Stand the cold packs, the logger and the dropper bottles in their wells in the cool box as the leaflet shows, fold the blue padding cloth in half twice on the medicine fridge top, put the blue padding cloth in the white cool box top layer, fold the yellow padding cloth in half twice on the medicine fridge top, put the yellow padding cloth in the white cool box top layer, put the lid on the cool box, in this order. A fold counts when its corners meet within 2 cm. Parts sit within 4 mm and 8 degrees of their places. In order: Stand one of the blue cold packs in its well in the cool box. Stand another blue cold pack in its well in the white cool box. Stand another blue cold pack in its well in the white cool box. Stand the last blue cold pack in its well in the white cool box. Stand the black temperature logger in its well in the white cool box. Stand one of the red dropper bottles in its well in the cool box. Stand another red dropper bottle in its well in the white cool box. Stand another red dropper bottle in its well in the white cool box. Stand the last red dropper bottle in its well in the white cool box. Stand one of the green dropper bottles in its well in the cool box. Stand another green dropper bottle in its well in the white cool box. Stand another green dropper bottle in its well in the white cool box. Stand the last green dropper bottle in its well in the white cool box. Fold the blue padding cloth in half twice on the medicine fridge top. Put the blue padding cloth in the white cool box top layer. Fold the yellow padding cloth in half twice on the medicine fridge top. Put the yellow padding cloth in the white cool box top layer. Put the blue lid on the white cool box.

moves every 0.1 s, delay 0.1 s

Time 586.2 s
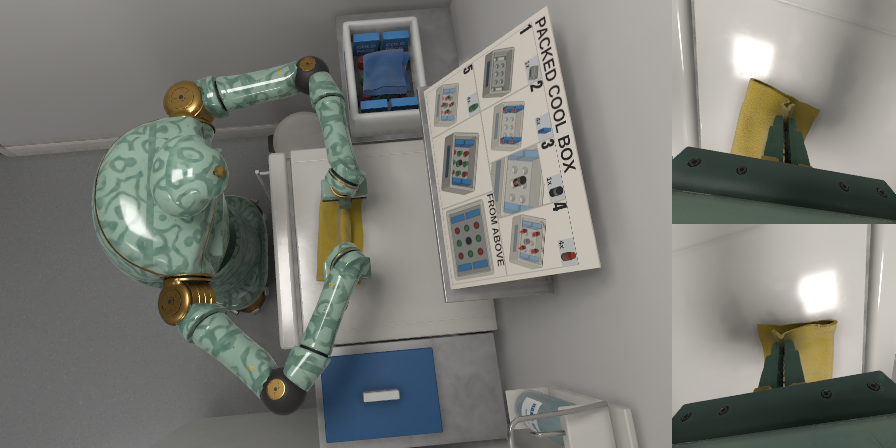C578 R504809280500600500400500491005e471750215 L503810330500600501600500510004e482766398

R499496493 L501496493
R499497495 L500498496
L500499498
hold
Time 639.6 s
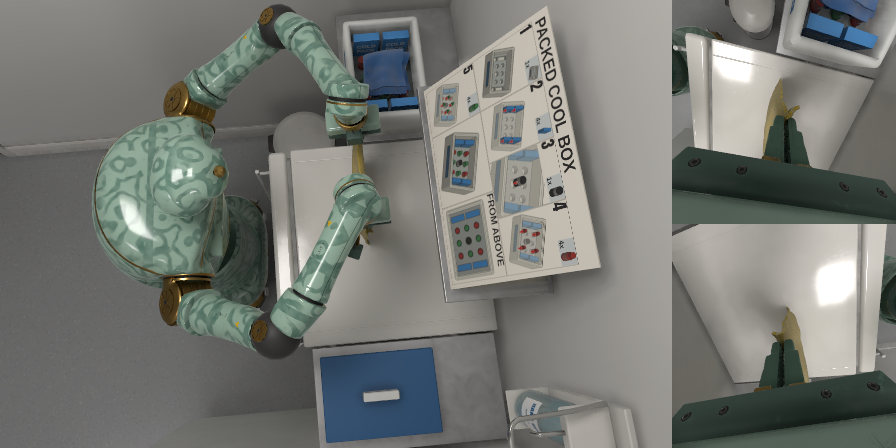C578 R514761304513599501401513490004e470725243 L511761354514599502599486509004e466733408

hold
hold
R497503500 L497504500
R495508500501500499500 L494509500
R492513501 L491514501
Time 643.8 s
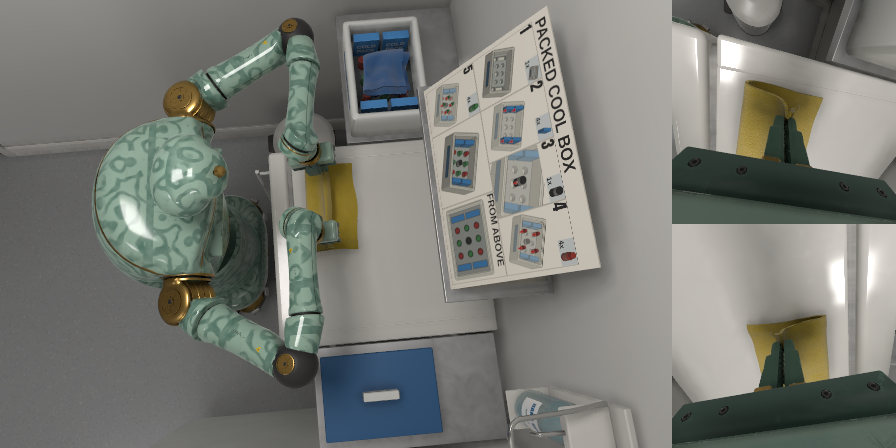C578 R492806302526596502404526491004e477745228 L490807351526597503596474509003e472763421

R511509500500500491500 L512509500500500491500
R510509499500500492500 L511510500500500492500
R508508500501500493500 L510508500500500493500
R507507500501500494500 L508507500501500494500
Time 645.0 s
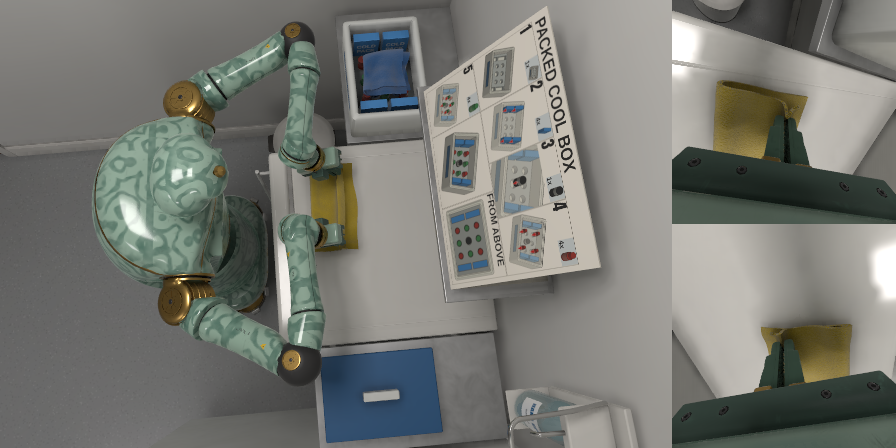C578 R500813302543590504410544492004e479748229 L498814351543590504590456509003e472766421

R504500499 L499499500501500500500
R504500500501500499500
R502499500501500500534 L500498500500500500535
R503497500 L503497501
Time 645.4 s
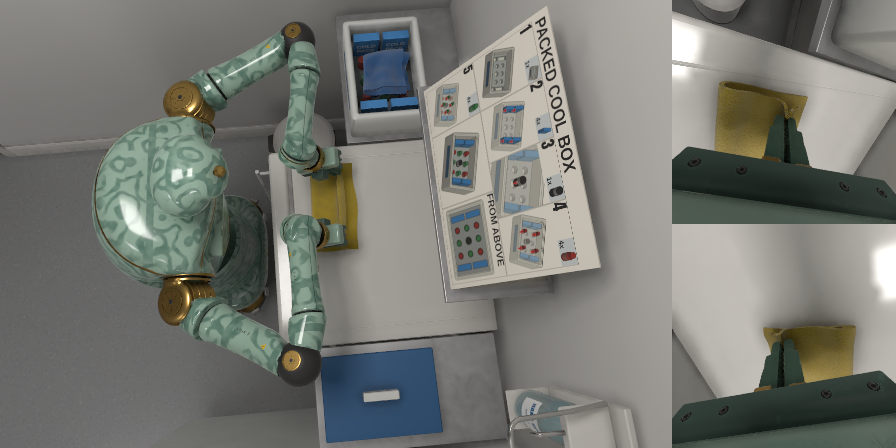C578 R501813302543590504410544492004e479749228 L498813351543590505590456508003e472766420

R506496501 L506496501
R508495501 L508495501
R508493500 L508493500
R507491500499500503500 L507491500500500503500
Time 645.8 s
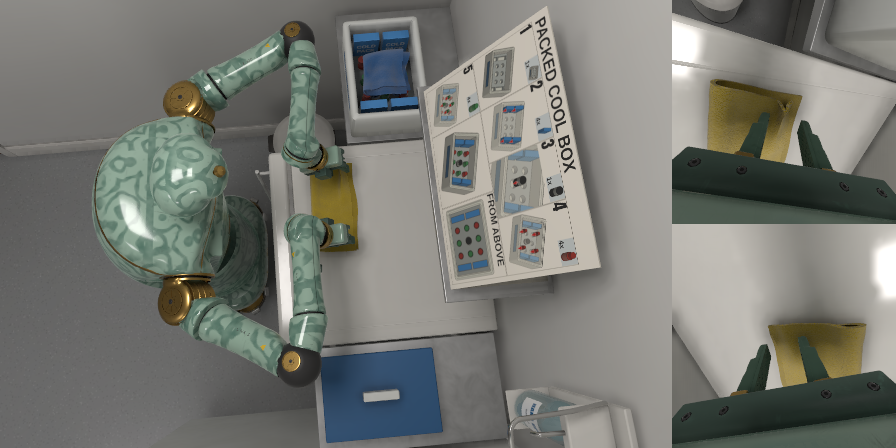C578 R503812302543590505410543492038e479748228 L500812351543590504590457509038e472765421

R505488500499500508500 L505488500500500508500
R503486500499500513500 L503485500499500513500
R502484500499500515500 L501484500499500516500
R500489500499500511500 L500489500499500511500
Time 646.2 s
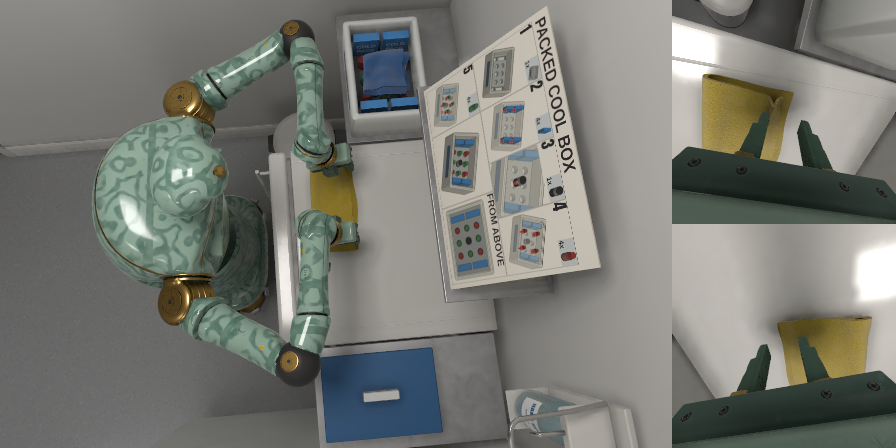C578 R506807302533594503406533491038e478747229 L503807352533594504594466509038e472763420

hold
hold
hold
L496505501499500505492
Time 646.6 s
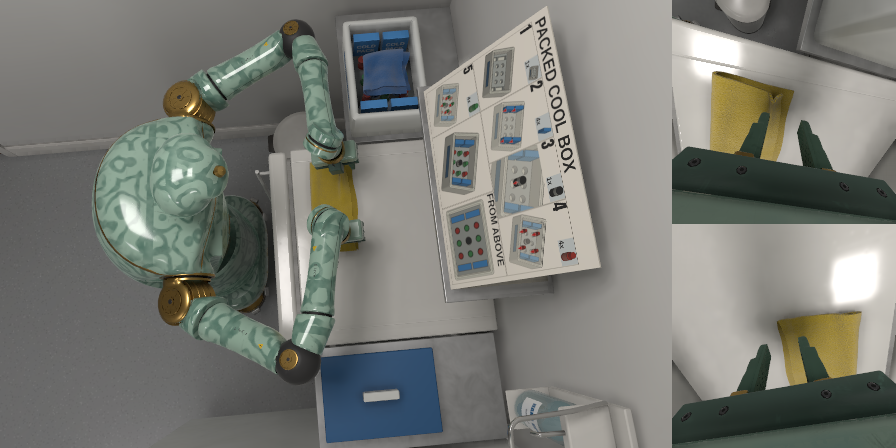C578 R506805302524597502403524491038e478746230 L503805352524597503597476509038e473762419

L493511502499500511500
L494515503499500513492
R500499500 L495515502499500512500
L496514501499500510492
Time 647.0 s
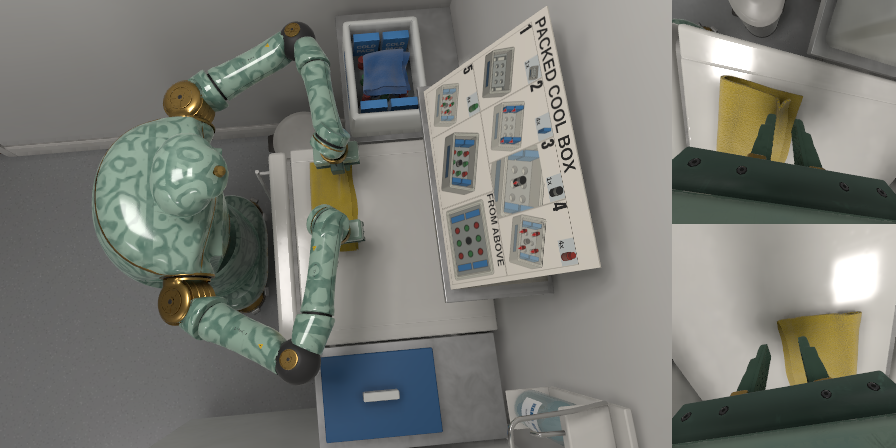C578 R506805302524597502403524491038e478746230 L502809352512599501599488509022e473765419

L498512500499500508500
L499510500500500504494
L499508500500500501500
L500506500500500500497
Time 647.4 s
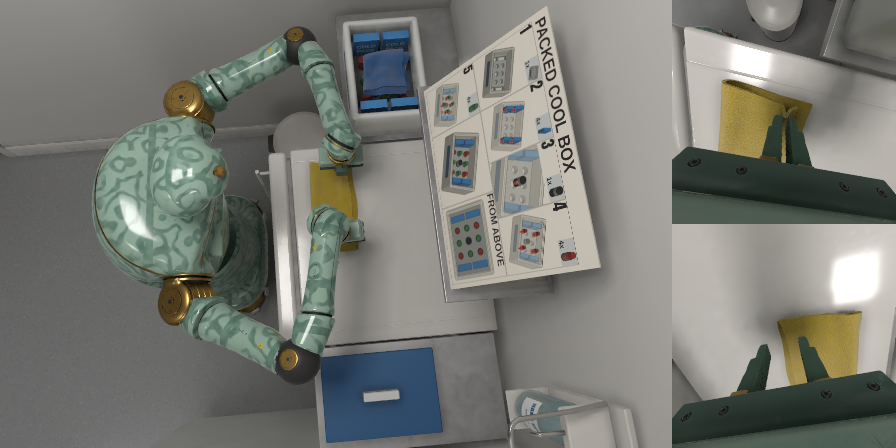C578 R506804302524597502403524491038e478746230 L501814353500600500600500509007e474768419

L502505500
L503505500500500500504
L503504500
L503502500
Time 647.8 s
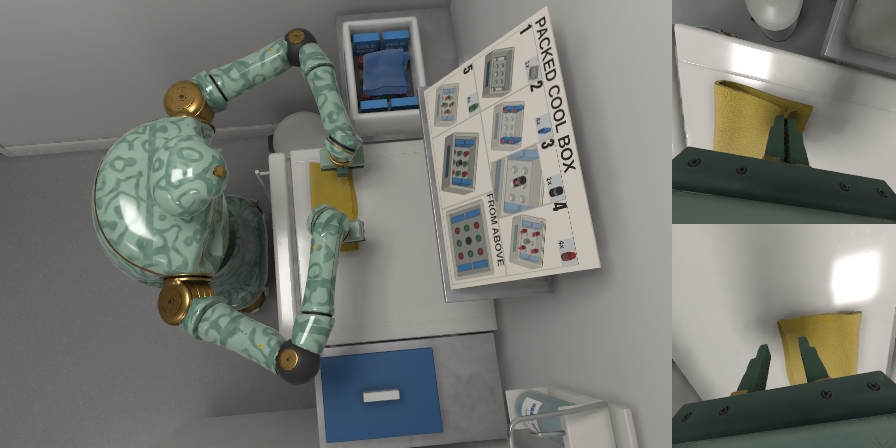C578 R506804302524597502403524491038e478746230 L502817353500600500600500509005e474770418

L502501500
L501501500
L500499500
L500494500
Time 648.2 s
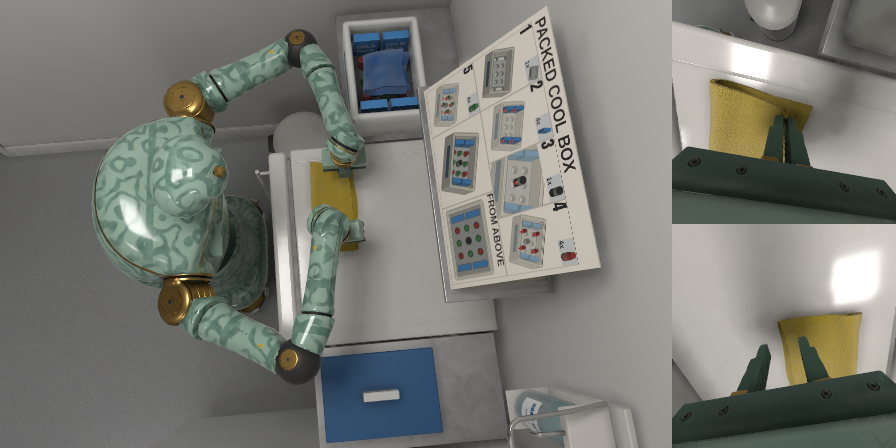C578 R506804302524597502403524491038e478746230 L503818353500600500600500509005e474770418

L500487500500500500515
L499481500
L499479500
L499486500
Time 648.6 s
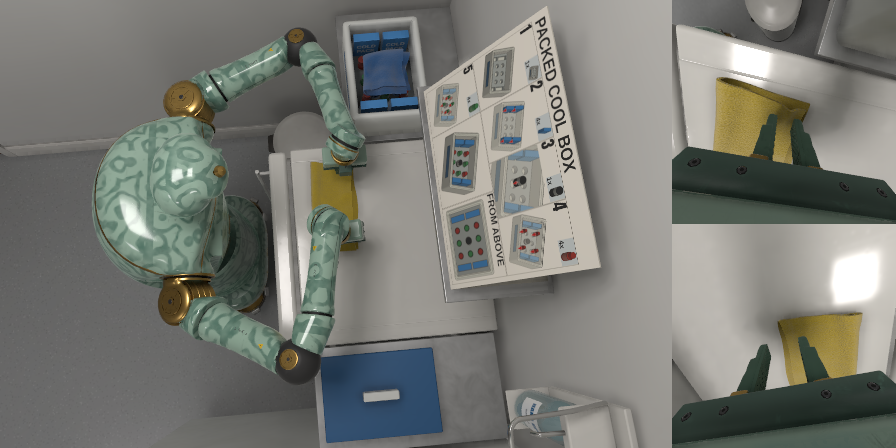C578 R506804302524597502403524491038e478746230 L503813353500600500600500509020e474767418

hold
hold
L499499500
hold
hold
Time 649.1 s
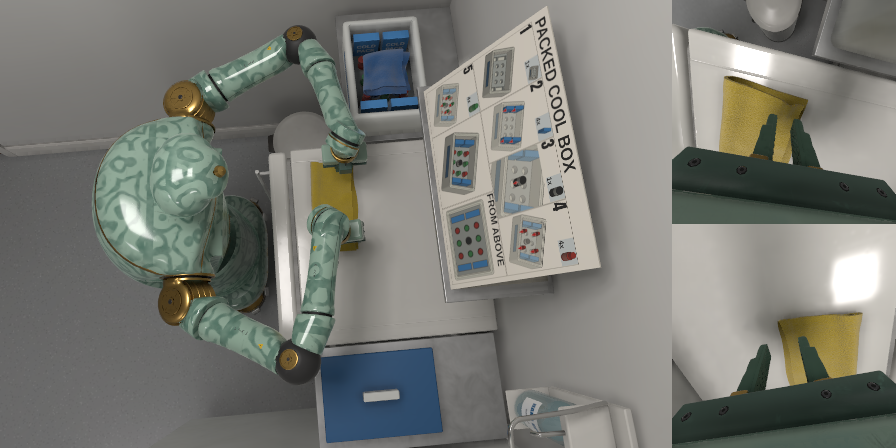C578 R506805302524597502403524491038e478746230 L503810353500600500600500509020e474765418

R497499501499496500503 L500499500499504500521
R494500502498491499500 L500498500499509500500
R490500504496487499500 L499497500499514501500
R488500504495484498500 L498497500499517501500
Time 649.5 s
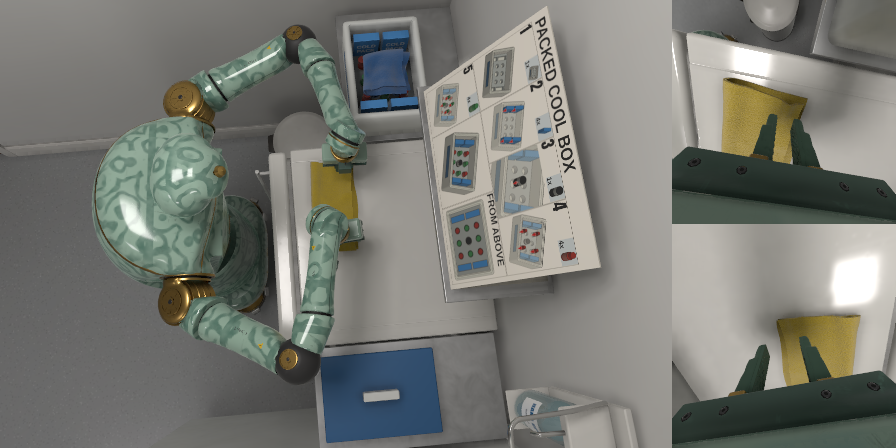C578 R505805303524597502404524485041e478745230 L503810353500600499600500503020e474765418

R488499504494482498500 L498497500498518501500
R488499504494482499500 L498497500498518502500
R488500505495482499500e498492504 L499497500498518502500
R488500505495482499500 L499497500498518502500
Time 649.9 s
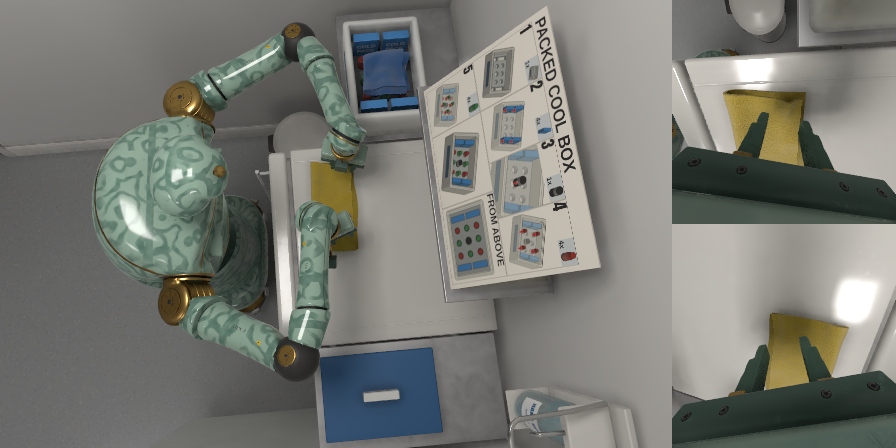C578 R500805304526596501412524460041e478743232 L502809353497600497598502478041e473764418

R488499504494482499500 L498496500498518501500
R487499504494482499500 L498496500498518501500
R488500505495482498500 L498497500499518501500
R489500507495482498500 L499497500499519502500
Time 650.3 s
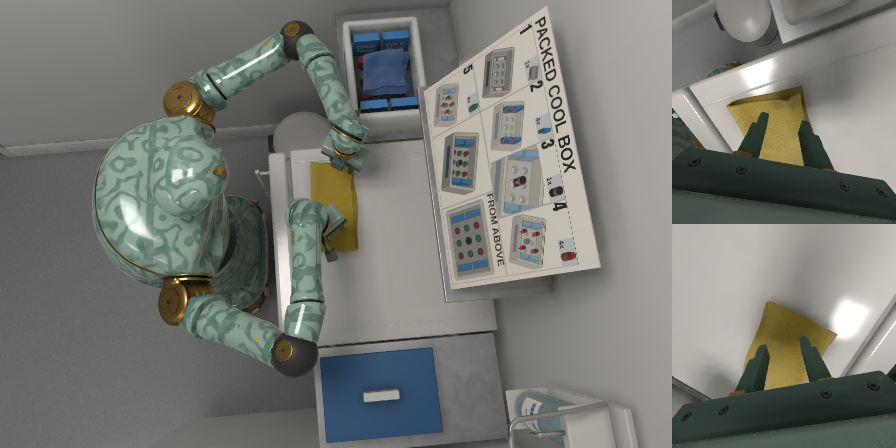C578 R495805306528596500426522436041e477740234 L502807353495600496588503453041e473762419

R490500508495483499500 L500498499498519502500
R490500509494483499500 L500500499498518501500
R490500512494482499500 L500501498498518501500
R491500514495482499500 L501501498498518501500
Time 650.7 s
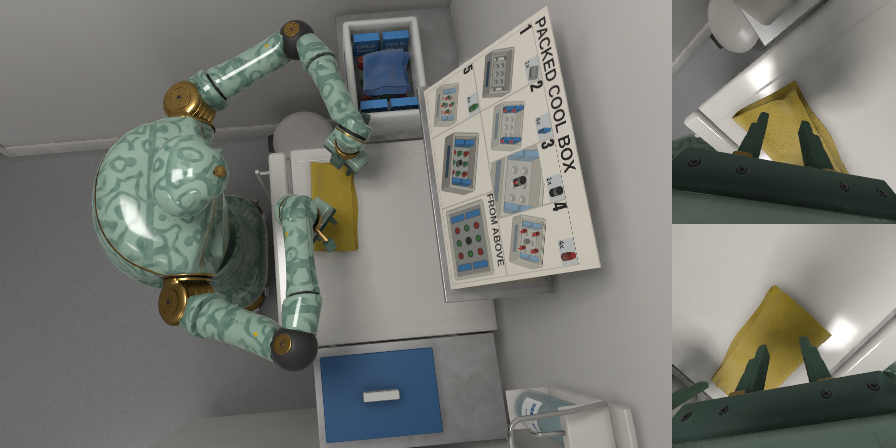C578 R491805309530595501446518418041e477737238 L502807353491600496572503431041e473761418

R492501517495482498500 L501502498498518502500
R493501519495482498500 L501502498498518502500
R494501521495482499500 L501502498498518501500
R494501522495482499500 L501502498498518501500
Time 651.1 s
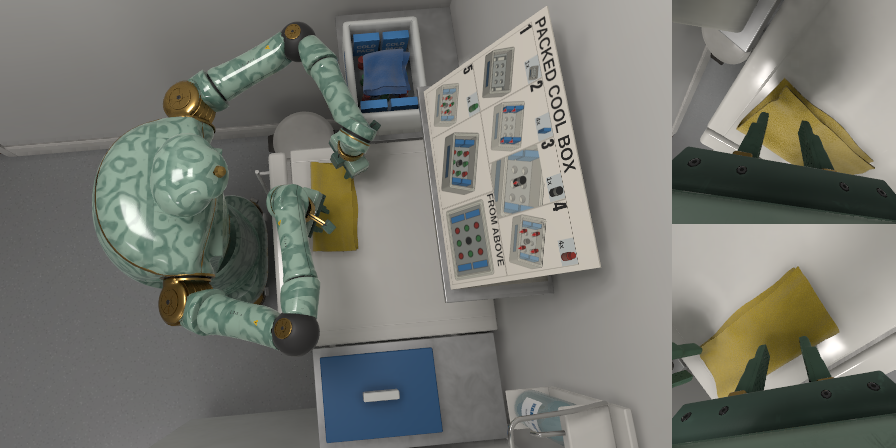C578 R488806316532595501470512405041e478735245 L502808352487599496551503414041e474760416

R495501523494482498500 L501502497499518501500
R495501524495482498500 L501501498499518501500
R496502525495484499500 L501501499498516501500
R497502526496486499500 L500501498498514501500
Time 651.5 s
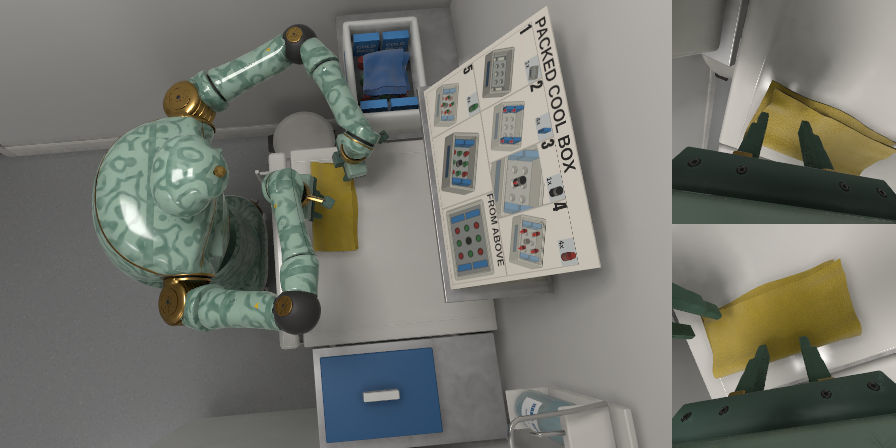C578 R486806326534594502496504400041e478733256 L503809351485599497526501403041e475759414

R498502532498491499500 L500501499499510501500
R499503537 L500500499500506501500
R500504537 L500500500500503500500
R501503532
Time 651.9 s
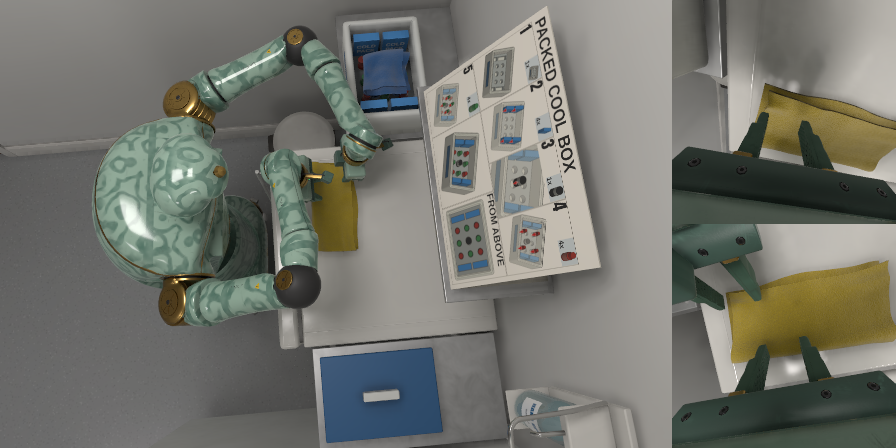C578 R485808339534594503510500400041e478734269 L504809350483599498510500401041e475758412

R501502523
R501501515
R500500507
hold
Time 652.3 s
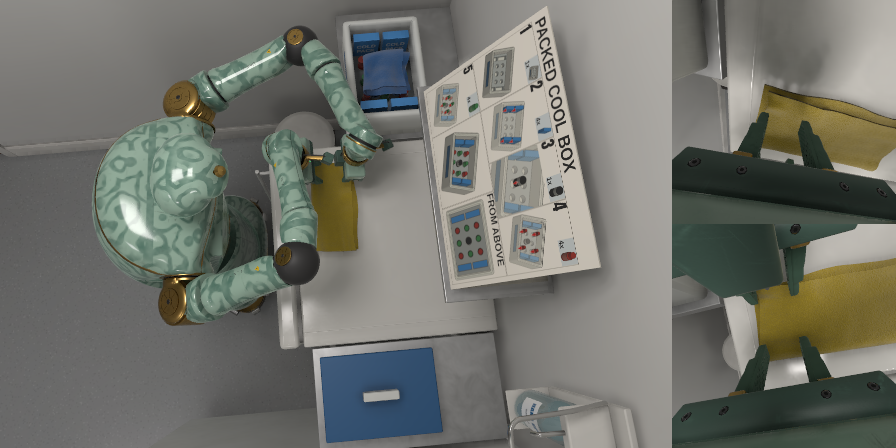C578 R485809349534594503510500400041e477736279 L504810350483599498510500400041e475758412

hold
hold
R501507501 L499506499
R501514502 L499513499500500501500
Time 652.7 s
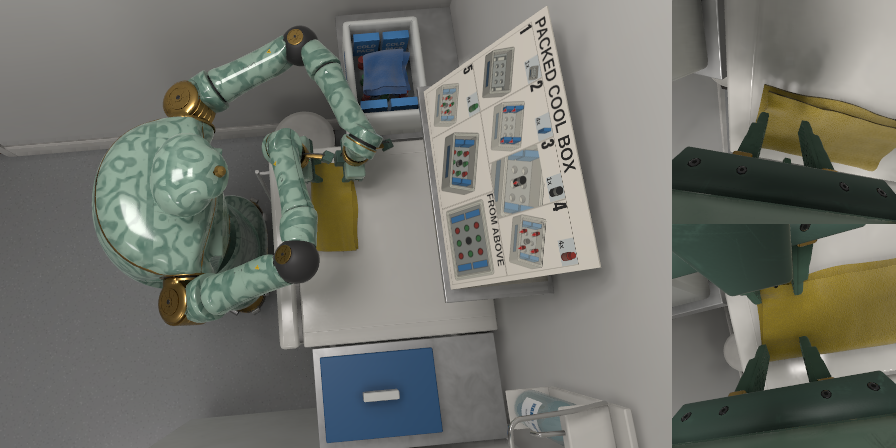C578 R485809350534594504510500400041e477736279 L504810350483599498510500400041e475758412

R501517502 L499517499
R501515502 L500516499
R500509501499500500500 L499510499
hold
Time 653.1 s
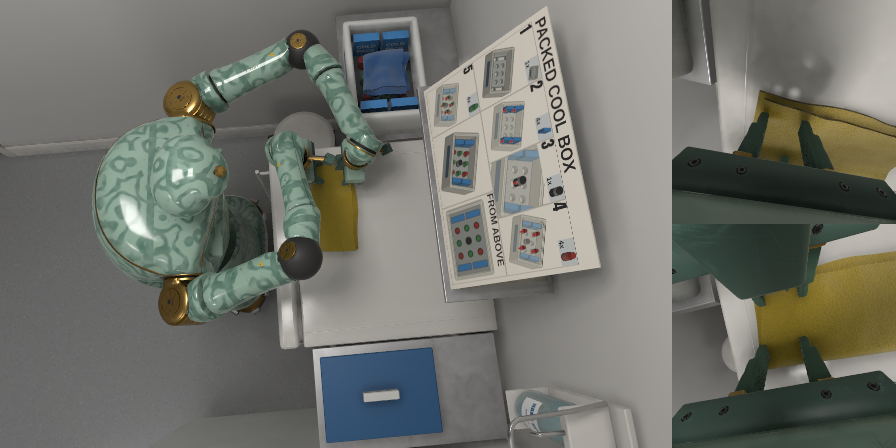C578 R486816351534594503510500400041e479740281 L504817350482598498510500400041e476762412

R499500500
hold
hold
R500500500 L499501500
R500501500 L499502500
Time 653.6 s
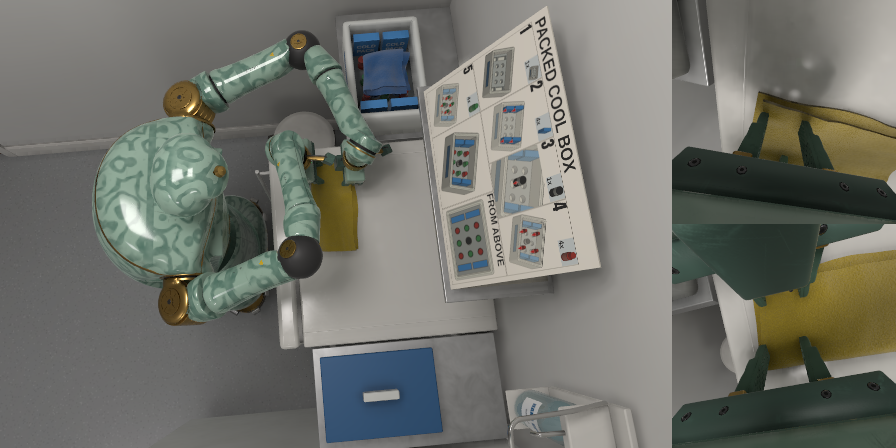C578 R486816351534594503509500400041e479740282 L503817350482598498510500400041e476763412

R501502500 L499503500
R501503500 L499503500
R500503500 L499503500
R500502500 L498503500
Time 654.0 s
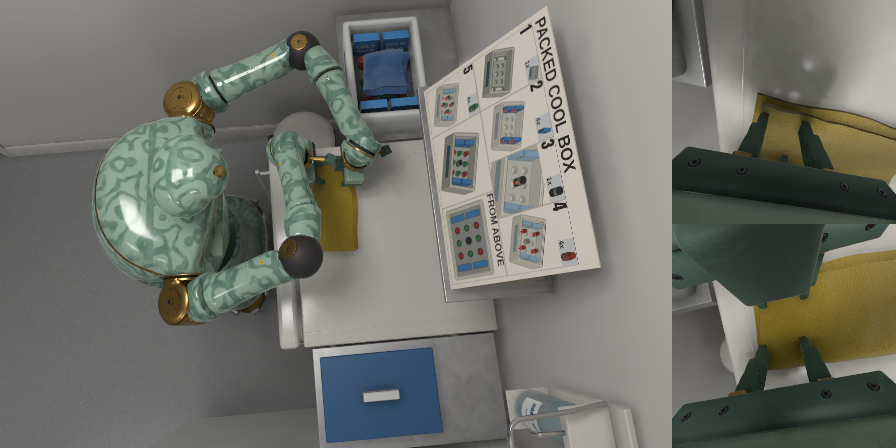C578 R486817351534594503509500400041e479741282 L503818350483598498510500400041e476763412

R500502499
L499502500
R500501500
R501502500 L499502500
hold
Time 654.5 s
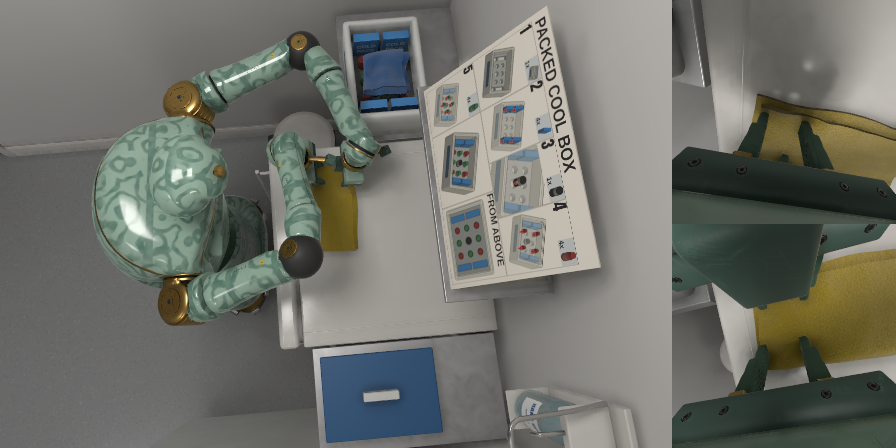C578 R486818351534594503509500400041e479741282 L503819350483598498510500400041e476764413

R500501500500500500494 L499503500500500501494
R500502500
hold
hold
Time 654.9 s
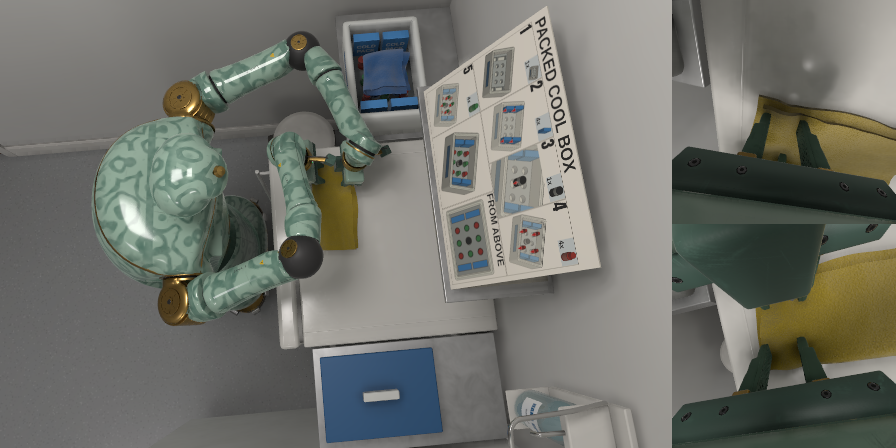C578 R486818351534594503509500400035e479741282 L503819350482598498510500400035e476764413

R501502500500500500495 L499503500500500500495
hold
R500502499500500500494 L499503501500501500494
R500503499
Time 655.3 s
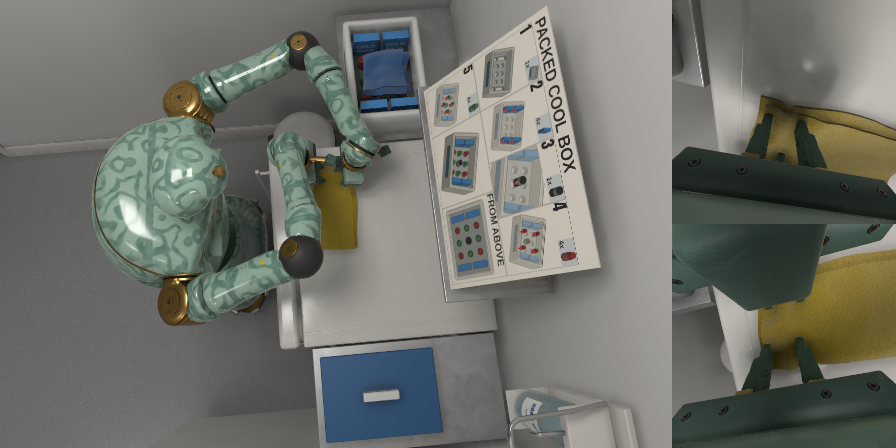C578 R486818351534594503509500400031e479742282 L503819350483598498510500400030e476764413

R500503500500500500495 L499503500500500500495
hold
R500502500499500500494 L500503500501500501494
hold
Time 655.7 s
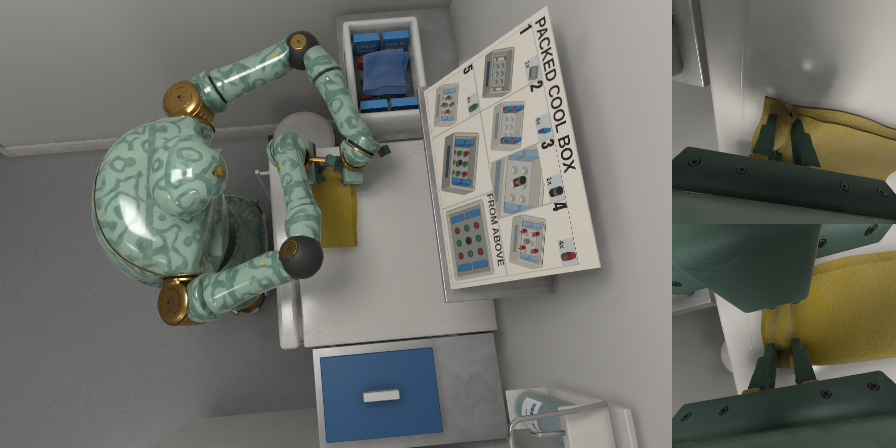C578 R486818351535594504509500400021e479742282 L503819350483599498509499400020e476764413

R500503499500500500492 L500503500500500500492
R500503499500500501492 L500503501500500500492
R500503500500500501495 L499503500500500500494
R500503500500500500495 L500503500500500500495
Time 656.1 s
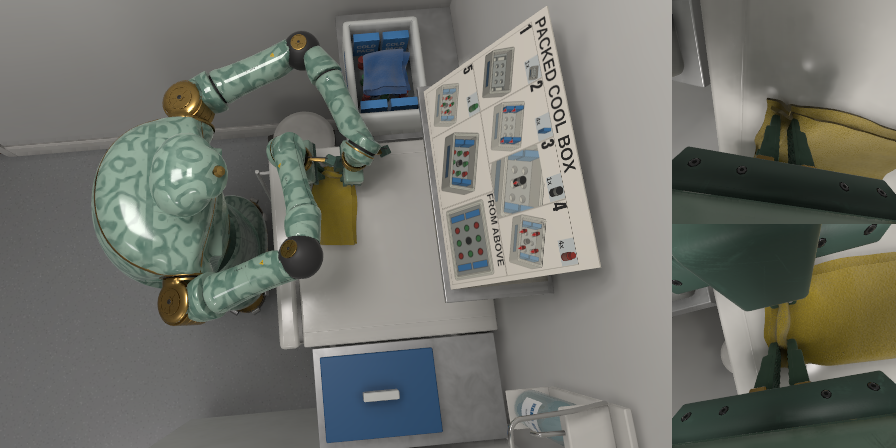C578 R486818351535594503509500400011e479741282 L503819350483598498509500400011e476764413

R500503500500500500495 L500503500500500500495
R500503500499500500495
hold
hold
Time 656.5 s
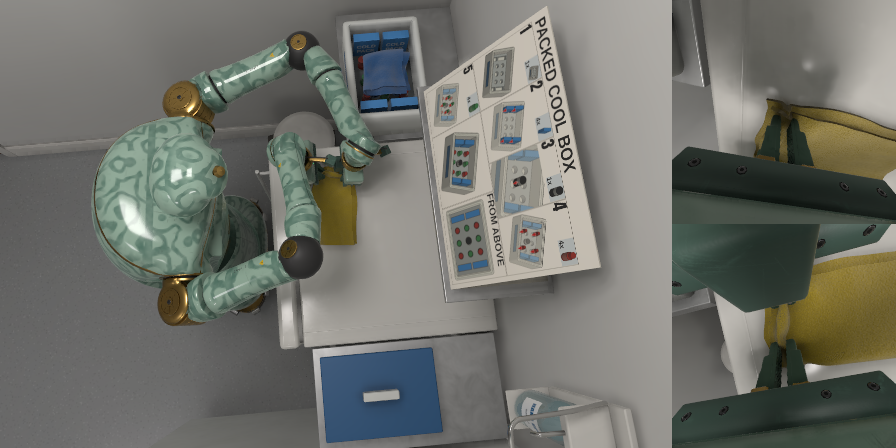C578 R486818351535594503509500400009e479741282 L503819350483598498509500400010e476764413

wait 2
R500500499 L500500499
R500497498501499501500 L500497498501500500500
R500493496 L500493496
R500489494502500500500 L499489495501500500500
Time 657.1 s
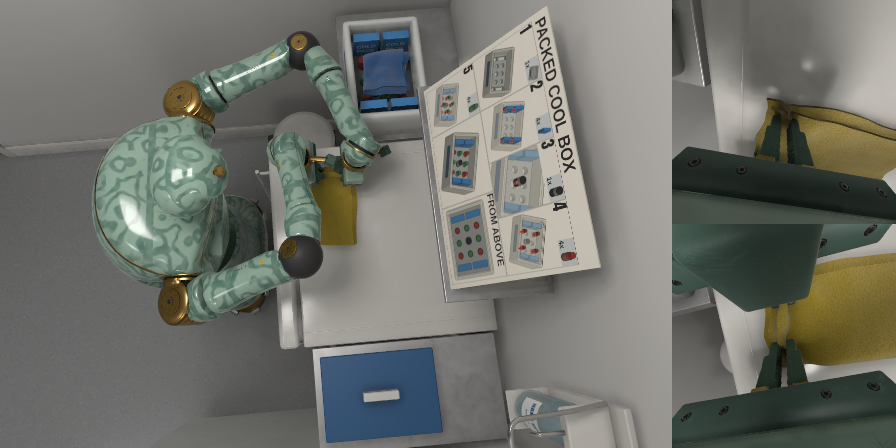C578 R486818351534594503509500400008e479741281 L503818350483598499509500400010e476763412

R500487494 L499487494502500500500
R500488493501500500500 L500488492
R500489492501500500500 L500489492502500501500
R500489492502500500500 L499489491
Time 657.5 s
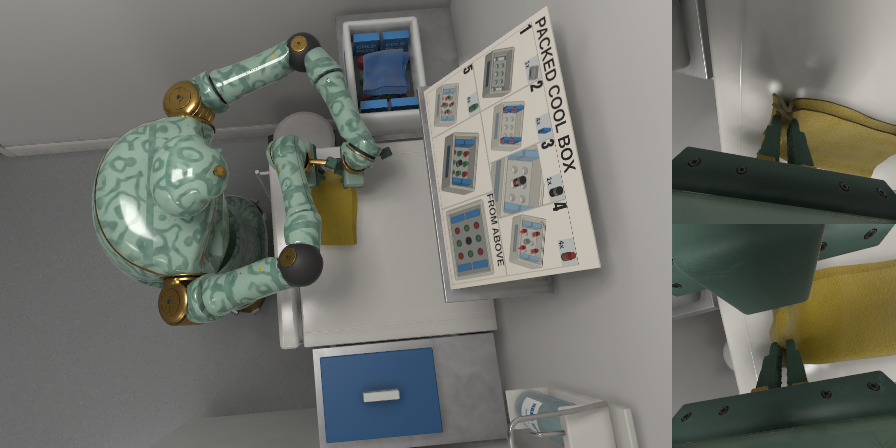C578 R487813348534594505509502400008e479738277 L503814348483598501509502400010e477760409

R499489492 L499489491501500500500
R499489491501500500500 L499489491501500500500
R499490491501500501500 L500489492502500500500
R500490491502500501500 L500490491
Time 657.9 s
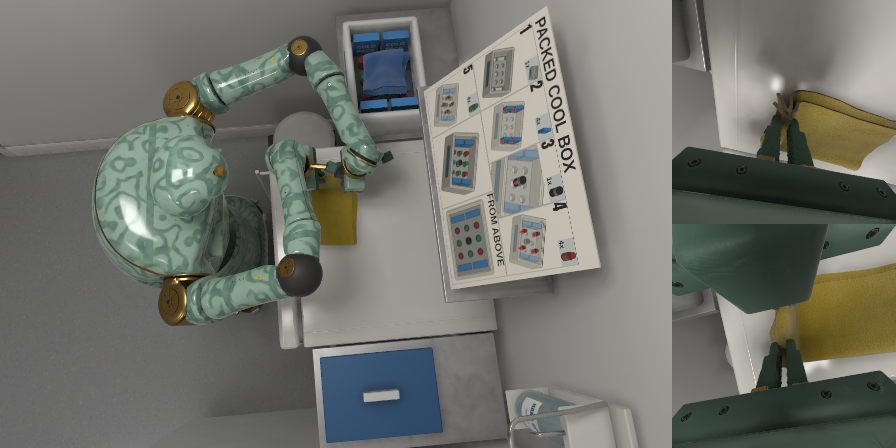C578 R487808345534594507509504401008e479736272 L503809343482598502509504401010e478757405

R500490491 L500491490501500500500
R500490490501500500500 L499490490501500500500
R500491490502500500500 L499490490502500500500
R499492490 L499491490502500500500
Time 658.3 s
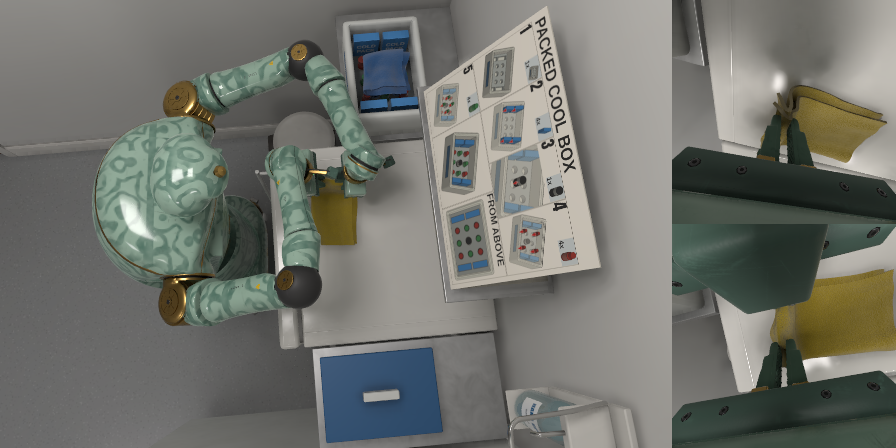C578 R487804341533594509509506401008e479734266 L503805340482598504509506401010e478754400

R499492489502500500500 L500493489502500500500
R499492489502500500500 L499493489503500500500
R500493489502500500500 L499492489
R500493489502500500500 L499493489502500500500
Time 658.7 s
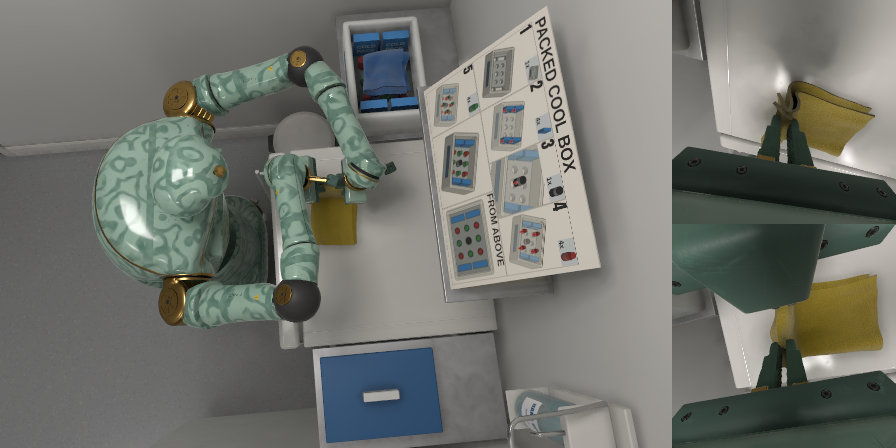C578 R487801336533593512510510401008e478733259 L504802335481598508509510401010e479751393

R499494489502500500500 L499494489502500500500
R499496488503500501500 L499496488503500500500
R499499487504500501500 L499499487504500500500
R500503488504500500500 L499503488504500500500
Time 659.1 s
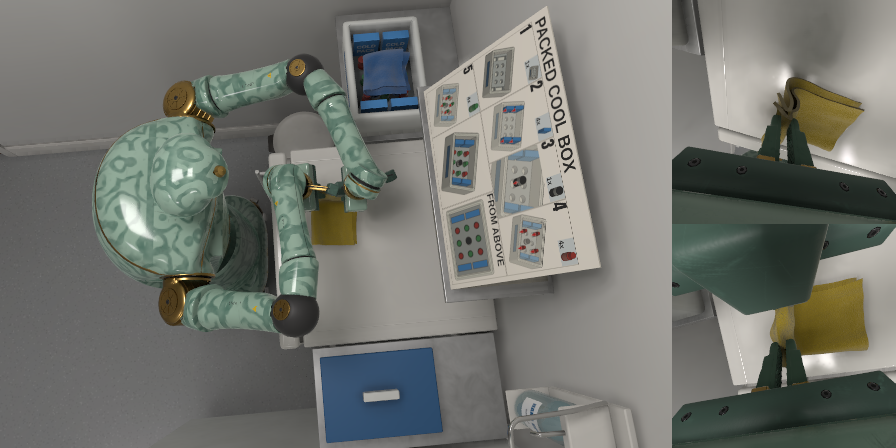C578 R487799331533593515509513401008e478733252 L503799330481598511509513401010e479748387

R500506489504500500500 L499506489504500500500
R499507491504500500500 L499507490504500500500
R498508491504500501500 L499508491504500500500
R499509491504500501500 L499509491504500500500
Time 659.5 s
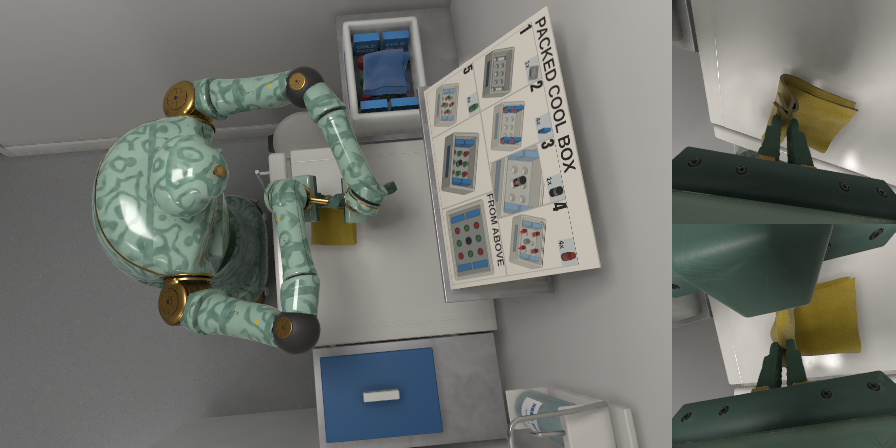C578 R487801327533592521509519402008e478736244 L503802325481597517509519402010e479748379

R499510492504500500500 L499509492503500500500
R499510492503500500500 L499509492503500500500
R499509493503500500500 L499509494503500500500
R499508494503500501500 L499508494503500500500
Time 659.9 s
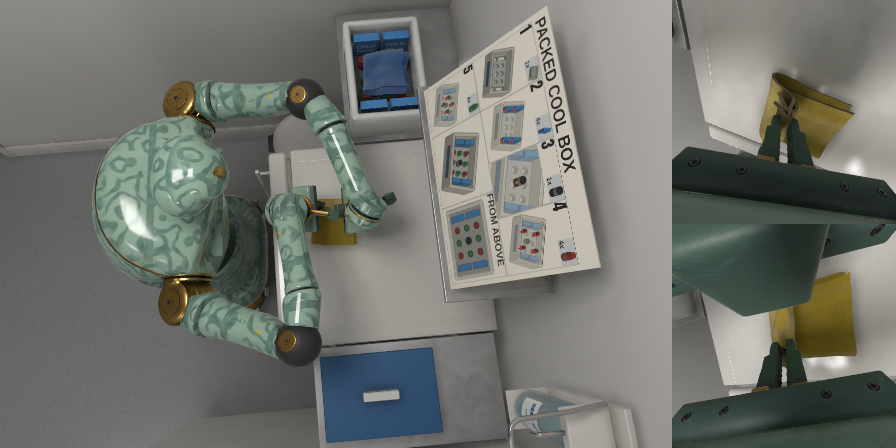C578 R487805323532591526509524403008e479740238 L503806322480596522509524403010e479750373

R499506496 L500506496
R499503498501500500500 L500503497501500500500
R499501499
L499500500
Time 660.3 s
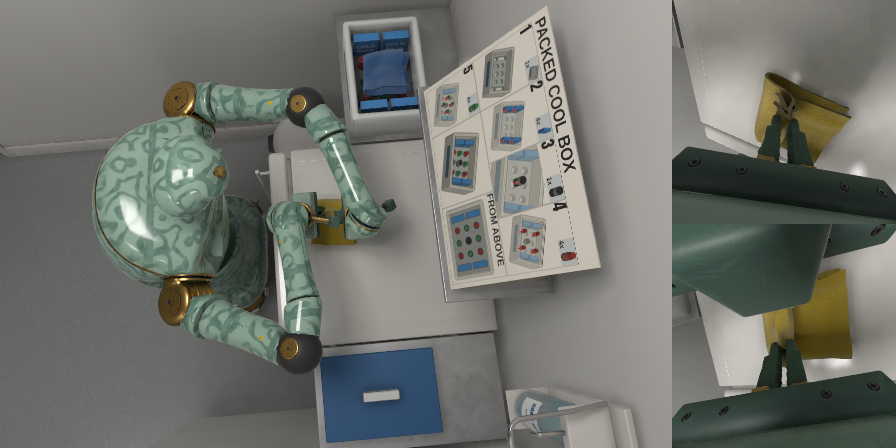C578 R487808321531591528509527404008e479743235 L503808320480595525509527404010e479752369

hold
hold
R499500499 L499499500501499499500
R498499497500501499515 L500499500501499499512
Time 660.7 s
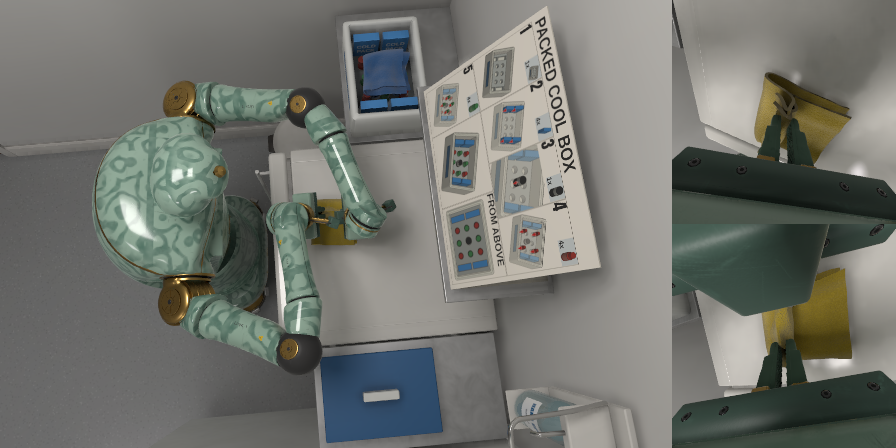C578 R487808321531591528509527404008e479743235 L503809320480595525509527404010e479752369

R498499497499501499500 L500499500499500500500
R499499498496501499517 L499499500496500500516
R500499500491500499500 L499499500491500499500
R500499501487500499516 L499499501487500499516
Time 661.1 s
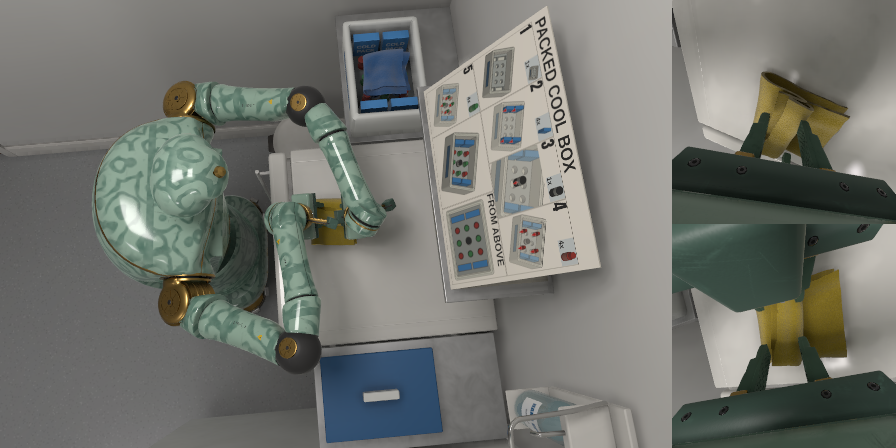C578 R487808320533591525508523403038e479742235 L503808320480596522510524403038e480752370

R499499502485500499500 L499499502485500499500
R499498502484500499516 L500499502484500499516
R499498503483500499500 L500499503483500499500
R499499504483500499510 L499499505483500499510
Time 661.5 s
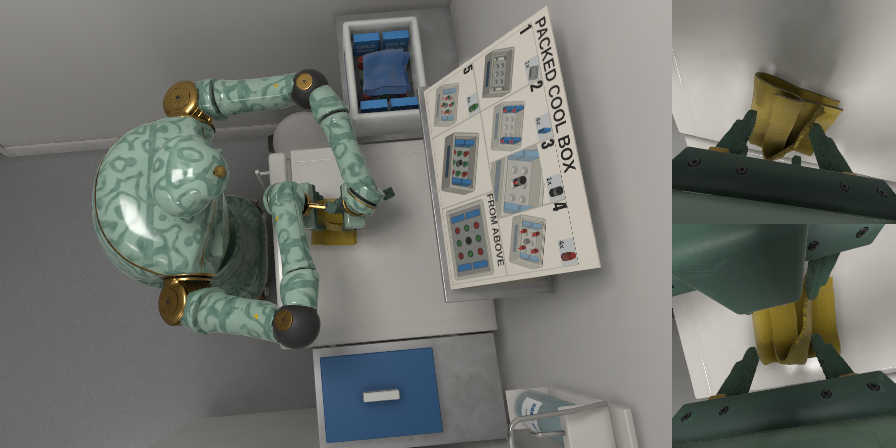C578 R487807320534594504509501400070e478735248 L504808320483598500510502400070e482756383

R499500505484500498500 L499500505483500499500
R500500504484500498500 L499500504483500499500
R500500503483500498500 L499501502483500499500
R500501501484500499500 L499501501485500499500
